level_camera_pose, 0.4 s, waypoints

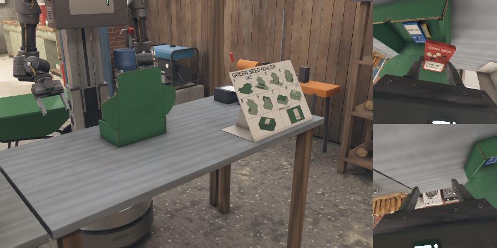R -527 424 1358, 43 75 -51, 77 -1 64, 80. L -168 441 1519, 14 73 -67, 96 8 28, 54. Base. Camera 574, -1 34 94, 100 2 0
R368606590543575449577499564080 L458610630514573433596508528054 B500500500

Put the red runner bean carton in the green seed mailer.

R368606590542575449577500563080 L442620611513586451597500526049
